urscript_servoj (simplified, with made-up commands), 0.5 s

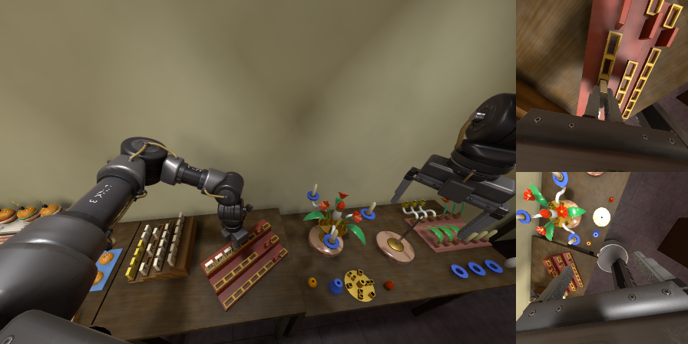R joints 143 37 -128 118 -68 34 -159, 450 -290 467, 0 0 -100, -59 -80 0, 110. L joints 87 24 -114 107 -67 -10 134, 460 181 135, 0 1 -100, -60 -80 0, 10. Torso joints 916. Camera 135 19 774, 76 17 -62, 22 -97 0
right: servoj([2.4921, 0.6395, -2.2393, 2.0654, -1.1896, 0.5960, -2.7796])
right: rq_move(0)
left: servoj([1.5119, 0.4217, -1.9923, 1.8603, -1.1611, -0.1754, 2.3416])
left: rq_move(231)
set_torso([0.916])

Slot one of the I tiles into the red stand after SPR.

left: servoj([1.4863, 0.4184, -1.9986, 1.8383, -1.1455, -0.1946, 2.3227])
left: rq_move(255)
